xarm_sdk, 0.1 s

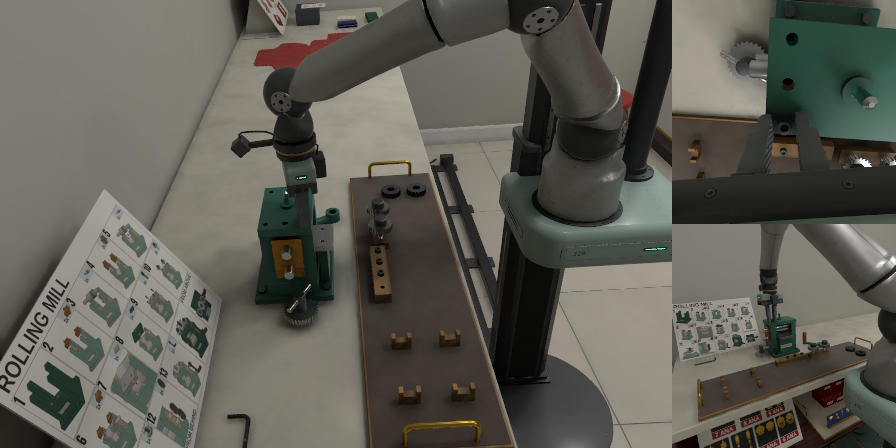R 150 -521 183, 0 0 -100, -99 -16 0, 19. Base. Camera 973 -439 718, -83 -3 -56, 1 100 -7
arm.set_servo_cartesian([149.6, -520.6, 183.1, -180.0, 0.2, -80.5])
arm.set_gripper_position(149)
base.move(0.0, 0.0, 0.0)

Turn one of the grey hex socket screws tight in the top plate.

arm.set_servo_cartesian([149.3, -520.5, 183.6, -180.0, 0.2, -53.2])
base.move(0.1, 0.0, 0.0)
